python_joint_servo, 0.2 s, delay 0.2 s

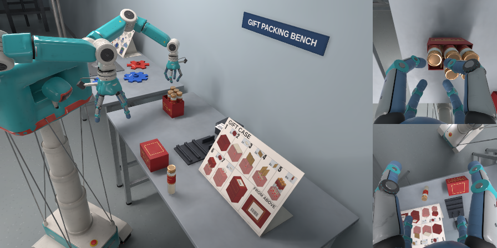R joints 124 31 -103 76 -48 79 148, 468 -37 416, 0 0 -100, 0 100 0, 126, tips 0 -73 123, 72 0 123, 0 72 123, -72 0 123. L joints 42 110 -76 84 -64 61 -5, 283 694 213, 0 -1 -100, 97 26 0, 44, tips 0 29 123, 28 0 123, 0 -29 123, -29 0 123. Torso joints 604. Base. Camera 1082 -638 916, -38 74 -56, 88 48 4
right.servo_j([2.159, 0.542, -1.806, 1.318, -0.846, 1.386, 2.590])
right.gripper.move(0.126)
right.move_thumb(0.000, -0.073, 0.123)
right.move_index(0.072, 0.000, 0.123)
right.move_middle(0.000, 0.072, 0.123)
right.move_ring(-0.072, 0.000, 0.123)
left.servo_j([0.734, 1.917, -1.323, 1.470, -1.117, 1.069, -0.088])
left.gripper.move(0.044)
left.move_thumb(0.000, 0.029, 0.123)
left.move_index(0.028, 0.000, 0.123)
left.move_middle(0.000, -0.029, 0.123)
left.move_ring(-0.029, 0.000, 0.123)
torso.move(0.604)
base.move(0.000, 0.000, 0.000)

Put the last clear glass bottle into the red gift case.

right.servo_j([2.154, 0.537, -1.807, 1.304, -0.846, 1.390, 2.583])
left.servo_j([0.736, 1.908, -1.321, 1.462, -1.121, 1.074, -0.086])
left.move_thumb(0.000, 0.028, 0.123)
left.move_middle(0.000, -0.028, 0.123)
left.move_ring(-0.029, 0.000, 0.124)
base.move(0.006, 0.000, 0.000)
